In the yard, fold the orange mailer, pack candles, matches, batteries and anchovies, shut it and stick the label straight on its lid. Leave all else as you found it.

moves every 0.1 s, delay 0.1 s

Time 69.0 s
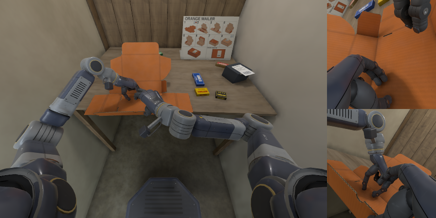C550 R478588338458576550465436568061t515507625i524583625m507583625r490540566l479539559e583592306 L459606363500600500413500451025t515474624i524434625m506434625r490459561l478460555e399586293 E500550

R502506530506519502500t499511500e476511504 Lt501499500r500500501l501500500
R501509527506519502500t499510500e476510503 Lm500498500l500500501
R501515524504518501500 Lt501500500r500500502l500500502
R502520520503516500500 Lr500500502
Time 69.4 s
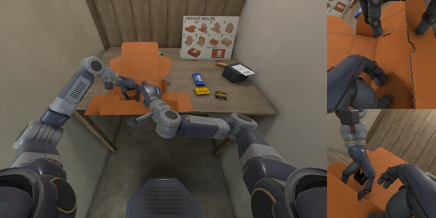C550 R479592350472571564486431571055t515513625i524583625m507583625r490540566l479539559e573596307 L459607363500600500413500451026t514474624i523433625m506432625r490459562l479460556e399586293 E500550

R502522515502513500500
R501521512501509499500 Lt502499500m500501500
R500509505499502498500t502495500 Lr500500499
R500496497497496498500t502491501 Lt504499501i500500501l500500499
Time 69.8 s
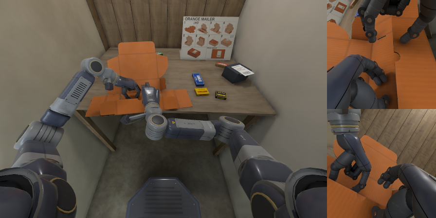C550 R480595353480570568494430571044t513524623i524583625m507583625r490540566l479539559e567599307 L459607364500600501413501451024t511472623i523433625m506432625r490459563l479460557e399586293 E500550

R499487488495492498500t502488501e507490505 Lr500500498
R500483478494489497500t502488501e509488506
R508488472493488497500t502491501e516493500 Lt504500500i500499500
R517497470492489498500t501494500e525500493 Li500498500m500499500r500500501
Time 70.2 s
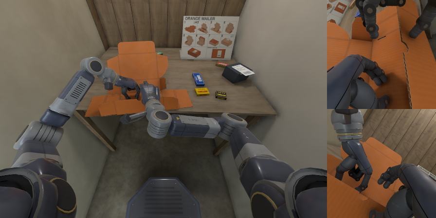C550 R481589344474578558480437576058t516510624i524583625m507583625r490540566l479539559e572594308 L459606363500600501413501452024t511472623i523434625m506433625r490459561l478460556e399586292 E500550

R530503466492490497500t500497500e535505485 Ll501500501
R537505465492492497500t499501500e539506480 Lt504501501
R526503477494495498500t499503500i499500500 Lt504499501i500499500r500500501
R509502491 Lt504497500i500500501m500501500r500500499l500500499
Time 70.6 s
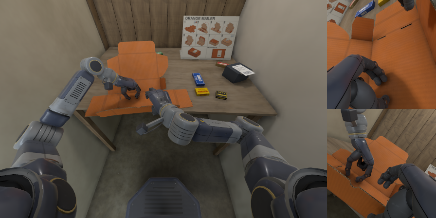C550 R493591331471584546470446579059t515509624i524583625m507583625r490540566l479539559e585596301 L459607363500600501413500452024t511473623i523434624m506432625r490459562l479460557e398586292 E500550

Lr500500498l500500498
hold
Lt504498500r500499498
Lt503499501i500499500m500499500r500499500
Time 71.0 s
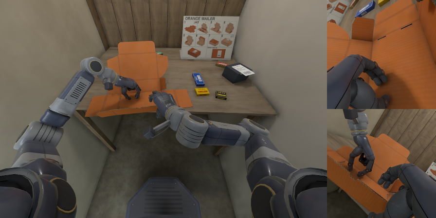C550 R493591330471584545469447579058t515510624i523583625m507583625r490540566l479539559e586597301 L459607363501600501413501451023t512472623i523434625m506433624r490459560l479460555e399586292 E500550

R501500501 Lt503500501r500500501
R501499501 Lt503501501i500498500l500500501
Lr500501502l500500502
Lt502502501m500499501
Lt502503501r500500502l501500502
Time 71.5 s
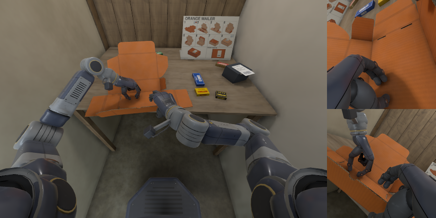C550 R493591331471584545469447579058t515510624i523583625m507583625r490540566l479539559e586596301 L459607363500600500413500451023t513471623i523433624m506433625r490459563l479460557e399586292 E500550

hold
R509493502498501499500
R525479506495503497500 Lr500500501
R536474507493504496500e517477503
R539480507492506495500
